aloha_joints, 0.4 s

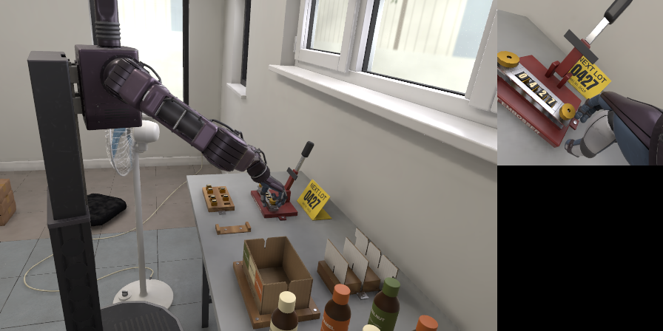R joints 53 51 -86 100 23 -60 84, 506 -223 58, 0 0 -100, 97 -24 0, 35, tips 12 15 105, 19 61 105, 5 64 106, -8 34 56, -18 33 50. Torso joints 806. Base. Camera -94 -1102 612, 46 81 -37, 88 -47 6
[0.930, 0.897, -1.509, 1.740, 0.395, -1.046, 1.459, 0.43, 0.012, 0.015, 0.105, 0.019, 0.061, 0.105, 0.005, 0.064, 0.106, -0.008, 0.034, 0.056, -0.018, 0.033, 0.050, 0.806, 0.000, 0.000, 0.000]

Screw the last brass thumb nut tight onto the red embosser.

[0.978, 0.830, -1.538, 1.670, 0.434, -0.998, 1.389, 0.44, 0.012, 0.015, 0.105, 0.019, 0.063, 0.106, 0.005, 0.064, 0.105, -0.008, 0.034, 0.055, -0.018, 0.033, 0.050, 0.808, 0.000, 0.000, 0.000]
